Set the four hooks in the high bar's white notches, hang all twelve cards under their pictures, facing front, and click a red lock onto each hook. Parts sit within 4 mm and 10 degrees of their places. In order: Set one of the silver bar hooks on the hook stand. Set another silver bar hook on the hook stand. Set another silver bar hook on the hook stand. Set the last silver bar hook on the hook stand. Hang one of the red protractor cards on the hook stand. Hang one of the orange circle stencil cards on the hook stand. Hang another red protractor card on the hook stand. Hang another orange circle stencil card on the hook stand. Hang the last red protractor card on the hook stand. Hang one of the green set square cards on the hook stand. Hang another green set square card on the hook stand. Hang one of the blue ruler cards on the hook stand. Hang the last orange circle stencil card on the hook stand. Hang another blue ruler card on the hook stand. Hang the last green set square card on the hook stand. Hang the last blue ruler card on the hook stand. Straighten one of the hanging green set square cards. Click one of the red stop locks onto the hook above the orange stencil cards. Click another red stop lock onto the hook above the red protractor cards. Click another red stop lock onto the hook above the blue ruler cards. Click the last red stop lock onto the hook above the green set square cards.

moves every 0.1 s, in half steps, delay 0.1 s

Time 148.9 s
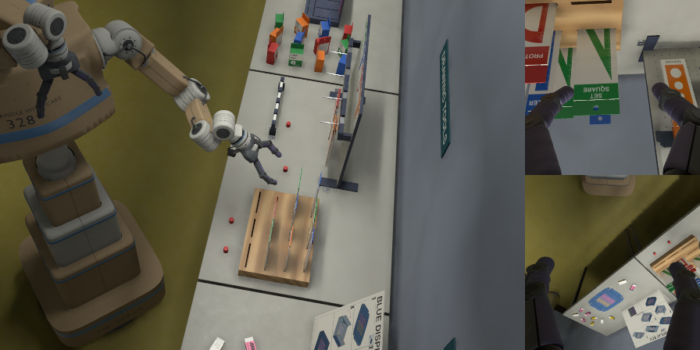C555 R399784501505600492584500554126t500426646i500574647e339746494 L532881525570571490515499599089t500553646i500448647e465860579

L459532396
L469532399
L477528410
L484520435
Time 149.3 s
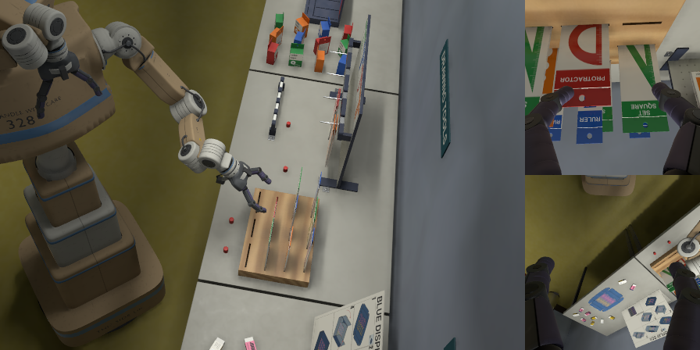C555 R399784501505600492584500554126t500426646i500574647e339746494 L525889504570571490515499599089t500553646i500448647e463860567

L489512458
L492502481
L495498493
hold
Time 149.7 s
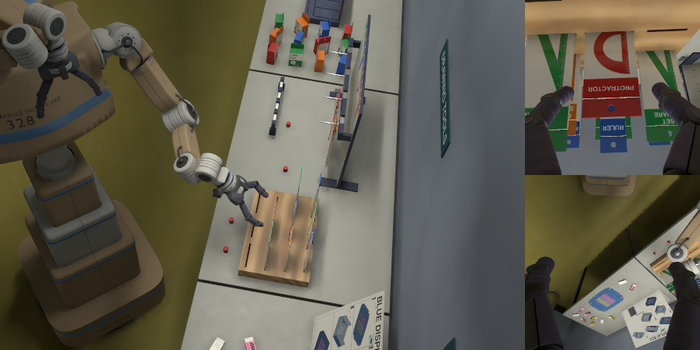C555 R399784501505600492584500554126t500426646i500574647e339746494 L524892496570571489515500599089t500553646i500448647e458861557

hold
L506498501
L516500498
L527504495
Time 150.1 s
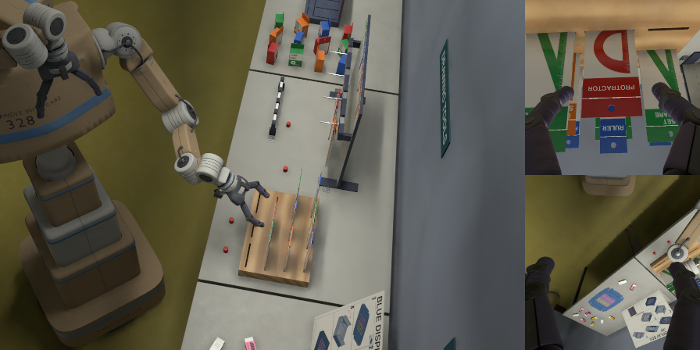C555 R399784501505600492584500554126t500426646i500574647e339746494 L525892496570571489515500599089t500553646i500448647e457861557

L531504494
L529504496
L518502498
L508498499
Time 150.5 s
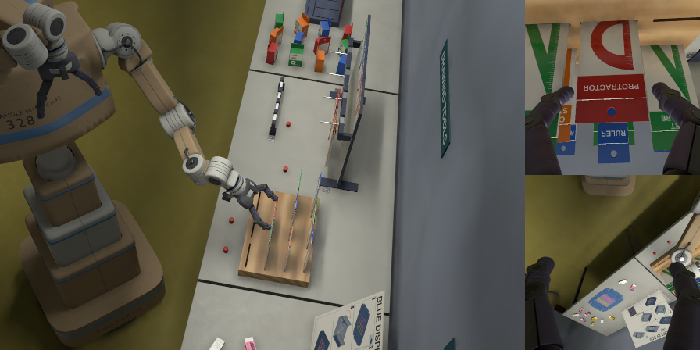C555 R399784501505600492584500554126t500426646i500574647e339746494 L532894495570571489515500599089t500553646i500448647e456861554

hold
hold
Lt500493500i500504500
hold
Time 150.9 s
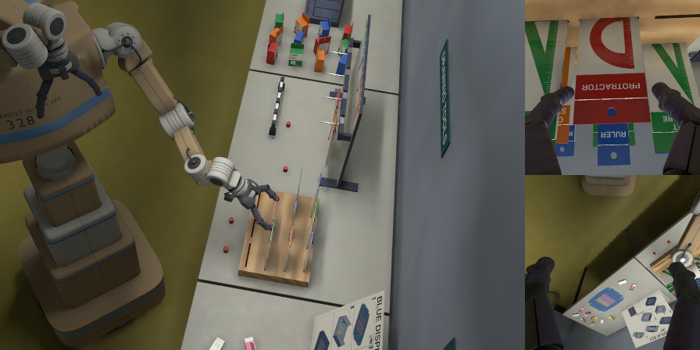C555 R399784501505600492584500554126t500426646i500574647e339746494 L532894495570571489515500599089t500553646i500448647e455861553

Li500504500
Lt500498500i500504500
Lt500503500i500502500
Lt500498500i500508500
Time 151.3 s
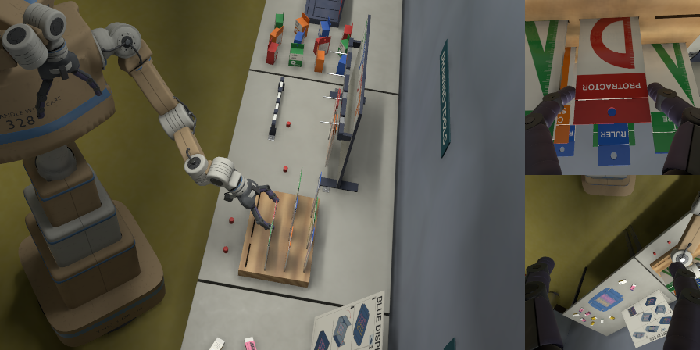C555 R399784501505600492584500554126t500426646i500574647e339746494 L532894495570571489515500599080t500548646i500451647e455861554

Lt500493500i500514500
Lt500491499i500515499
Lt500488499i500516499
hold
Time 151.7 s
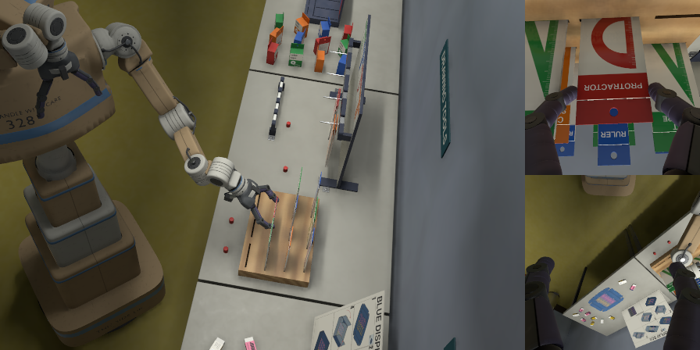C555 R399784501505600492584500554126t500426646i500574647e339746494 L532894495570571489515500599077t500548646i500454647e455861554

hold
Li500516499
hold
L496494501
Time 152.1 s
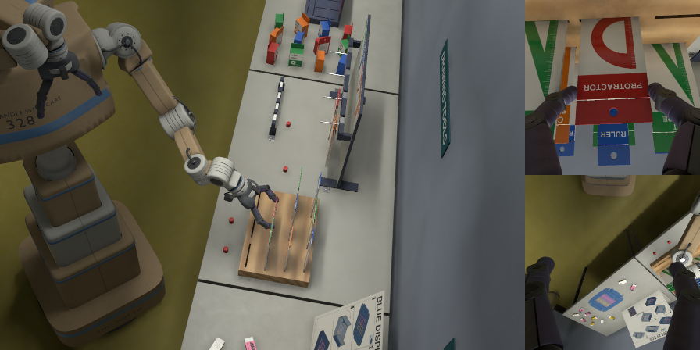C555 R399784501505600492584500554126t500426646i500574647e339746494 L532894495570571489515500599077t500547646i500454647e455861554

L496484501
L496470501
L498450502
L498436502
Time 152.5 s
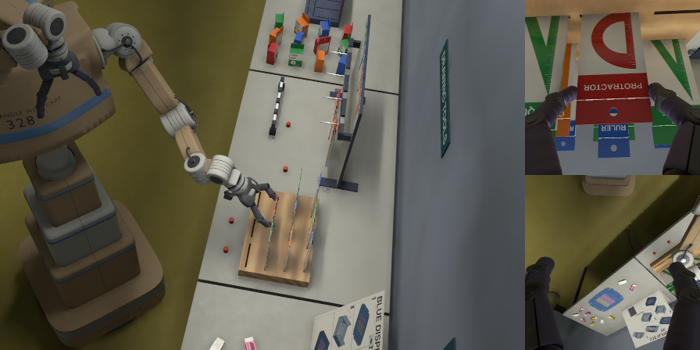C555 R399784501505600492584500554126t500426646i500574647e339746494 L532891495570571489516500599077t500547646i500454647e456860554

L499432506
L502436518
L508454547
L516472579
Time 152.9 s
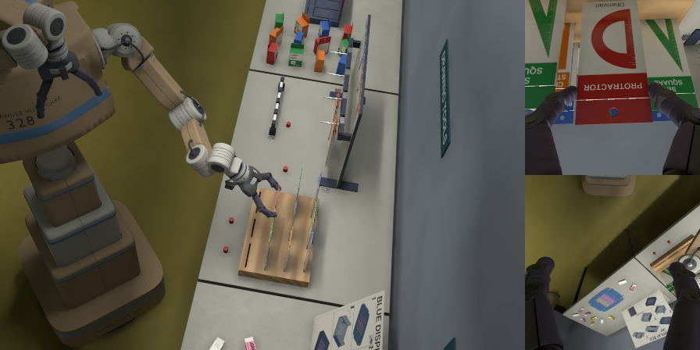C555 R399784501505600492584500554126t500426646i500574647e339746494 L533879497570571489516500599077t500547646i500454647e463855556

L523486604
L526494612
L526498614
L526496612
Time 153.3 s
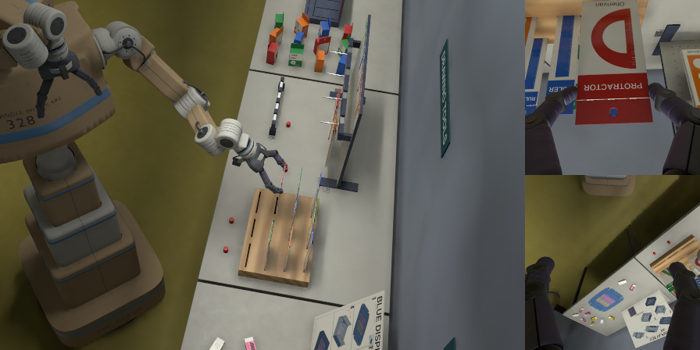C555 R399784501505600492584500554126t500426646i500574647e339746494 L538877518569571488516500599077t500547646i500454647e465859570

L528496613
L528496613
L527498614502498498500
L527498618
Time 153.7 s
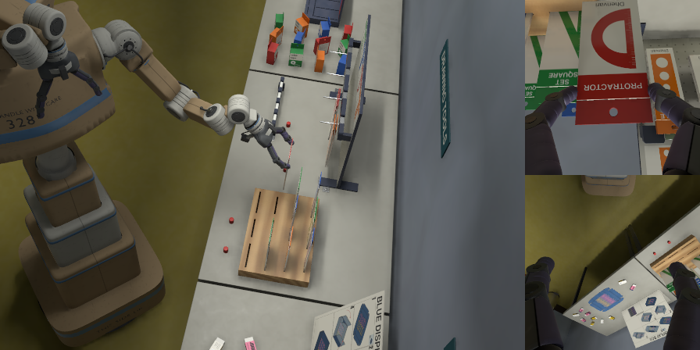C555 R399784501505600492584500554126t500426646i500574647e339746494 L544876542570571488516500599077t500547646i500454647e457866577

L526498614
L529498617
L532498611e520480456
L536496608e539468467
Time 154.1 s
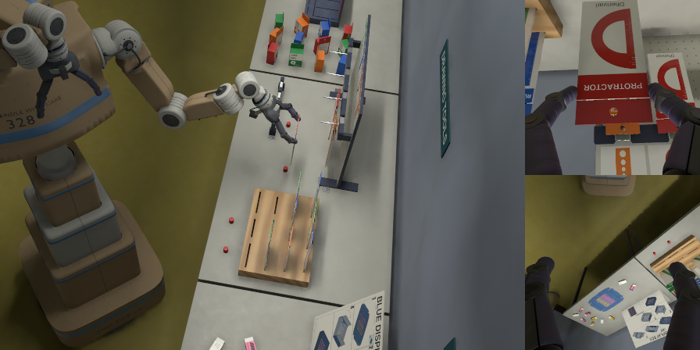C555 R399784501505600492584500554126t500426646i500574647e339746494 L551876566570571489516500599077t500547646i500454647e452868571

L545492603e554460487
L550490595e562454506
L544490578e555458515
L530492552e538470515
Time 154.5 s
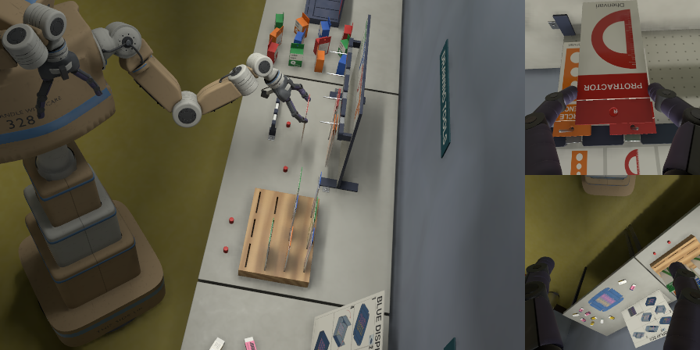C555 R399784501505600492584500554126t500426646i500574647e339746494 L560876587570571489516500599077t500547646i500454647e462861566

L513494526
hold
L498494498
hold
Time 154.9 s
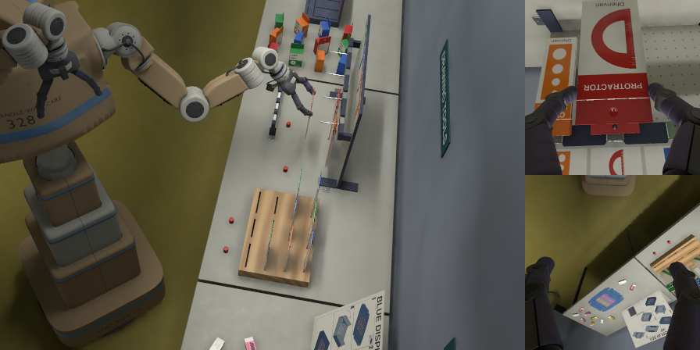C555 R399784501505600492584500554126t500426646i500574647e339746494 L563875592570571489515499599077t500547646i500454647e466857569

hold
L500492500
L504486501
L512480500
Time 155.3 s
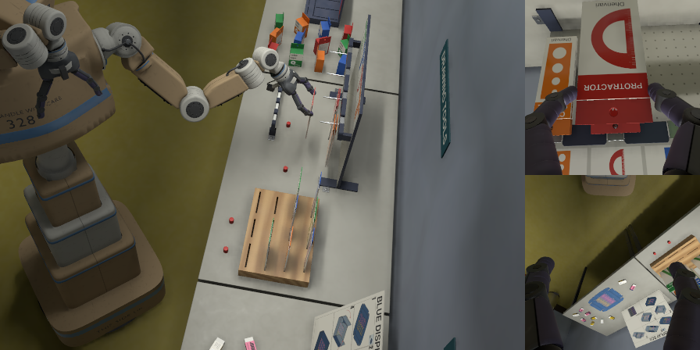C555 R399784501505600492584500554126t500426646i500574647e339746494 L564875592570571490515499599077t500547646i500454647e467857569

L520478499
L527478497
L533482496
L539488493
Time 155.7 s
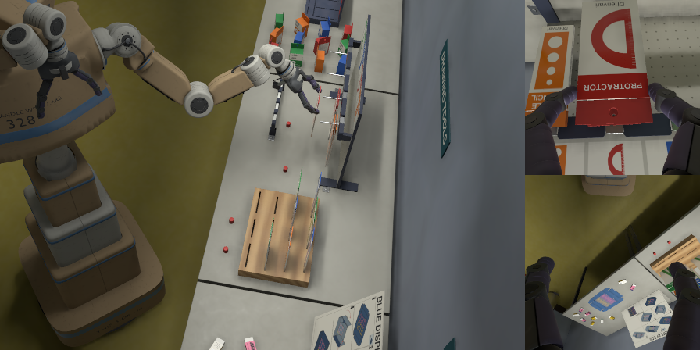C555 R399784501505600492584500554126t500426646i500574647e339746494 L569871591570571490515499599077t500547646i500454647e470854571

L541492493
L539492495
L535494494
L521496495
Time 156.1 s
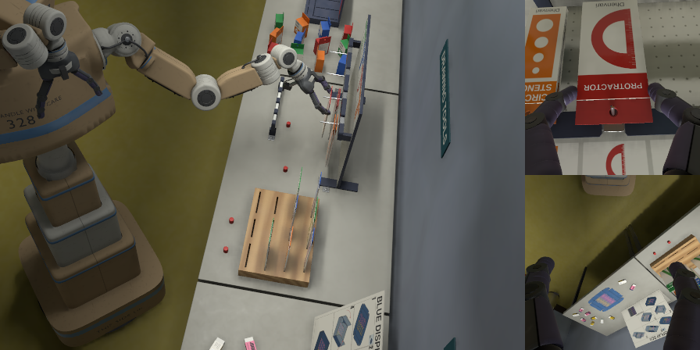C555 R399784501505600492584500554126t500426646i500574647e339746494 L578871590570571490515499599077t500547646i500454647e476847572

L510494497
L502494500
hold
hold
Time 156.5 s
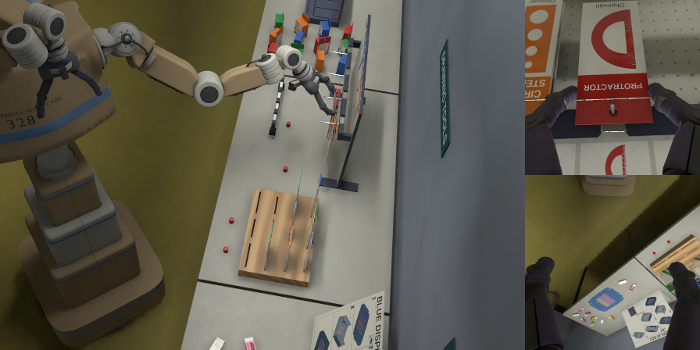C555 R399784501505600492584500554126t500426646i500574647e339746494 L581870589570571490515499599077t500547646i500454647e478844573

hold
hold
Lt500494500i500509500
Lt500499500i500501500
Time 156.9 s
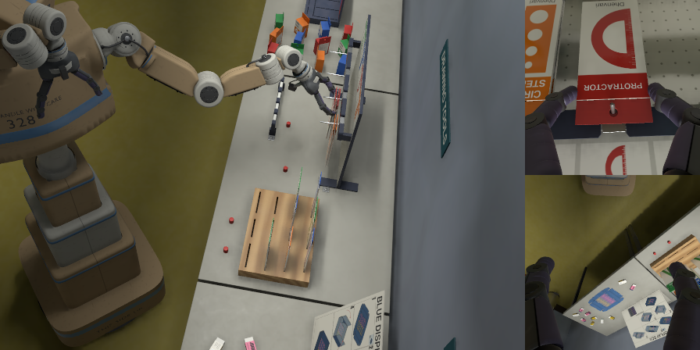C555 R399784501505600492584500554126t500426646i500574647e339746494 L581871589570571490515499599077t500547646i500454647e478844573

Lt500502500i500498500
Lt500504500i500496500
Lt500506500i500494500
Li500494500
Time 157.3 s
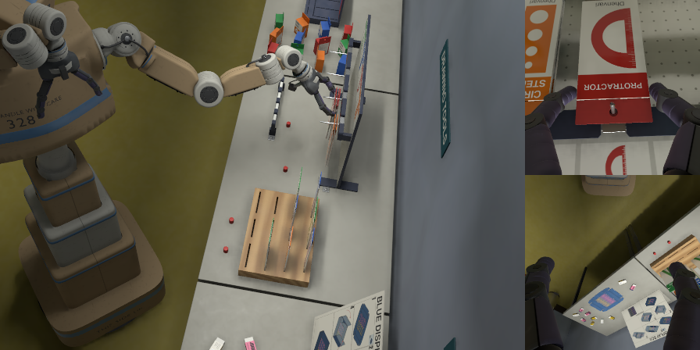C555 R399784501505600492584500554126t500426646i500574647e339746494 L581871589570571490515499599083t500550646i500451647e478844573

Li500496500
hold
hold
hold
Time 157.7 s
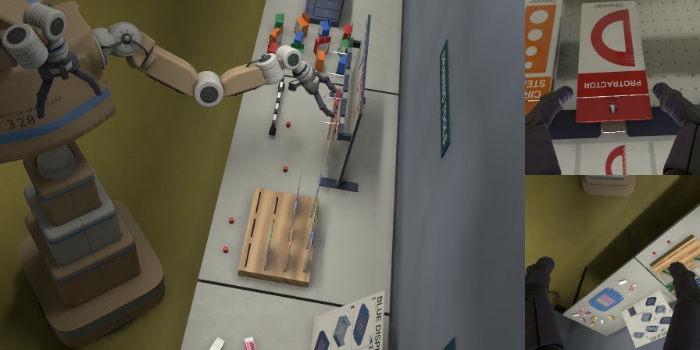C555 R399784501505600492584500554126t500426646i500574647e339746494 L581871589570571490515499599091t500554646i500446647e478844573

L492494501
L482494502
L464490501
L442480496
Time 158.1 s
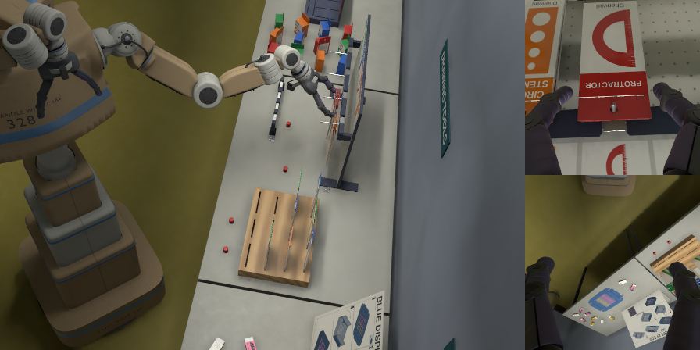C555 R399784501505600492584500554126t500426646i500574647e339746494 L579870589570571490515499599091t500554646i500446647e477845573

L425466488
L417450475
L412440462
L411438452
